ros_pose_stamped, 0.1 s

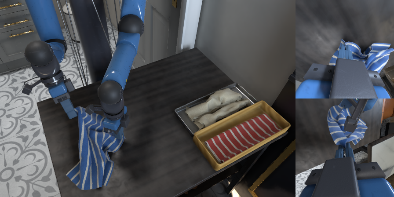R 468 -255 164, 39 9 -91, 92 -4 39, 10. L 552 -126 47, 7 0 -100, 68 -73 5, 3. Base. Camera 1011 -237 790, -58 30 -76, 46 89 -1
right_pose: {position: {x: 0.4678, y: -0.2546, z: 0.1638}, orientation: {x: 0.699, y: 0.685, z: 0.177, w: 0.107}}
right_gripper: {position: 0.0098}
left_pose: {position: {x: 0.5516, y: -0.1256, z: 0.0473}, orientation: {x: 0.929, y: 0.368, z: 0.031, w: 0.015}}
left_gripper: {position: 0.0026}
base: {forward: 0.0000, left: 0.0000, turn_left: 0.000}

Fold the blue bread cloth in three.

right_pose: {position: {x: 0.4738, y: -0.2519, z: 0.1749}, orientation: {x: 0.696, y: 0.684, z: 0.183, w: 0.120}}
right_gripper: {position: 0.0086}
left_pose: {position: {x: 0.5491, y: -0.1089, z: 0.0745}, orientation: {x: 0.903, y: 0.424, z: 0.055, w: 0.031}}
left_gripper: {position: 0.0046}
